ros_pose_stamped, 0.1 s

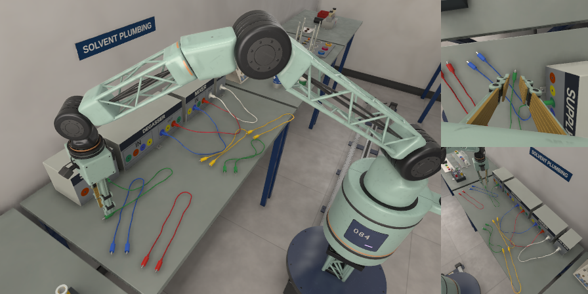R 632 -782 887, 0 0 -100, -25 -97 0, 30. Camera 959 -192 1651, -67 -37 -65, -52 85 5
pose: {position: {x: 0.6317, y: -0.7819, z: 0.8869}, orientation: {x: 0.992, y: -0.127, z: -0.001, w: 0.000}}
gripper: {position: 0.0303}

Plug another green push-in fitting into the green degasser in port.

pose: {position: {x: 0.6262, y: -0.7795, z: 0.8640}, orientation: {x: 0.992, y: -0.123, z: 0.003, w: -0.001}}
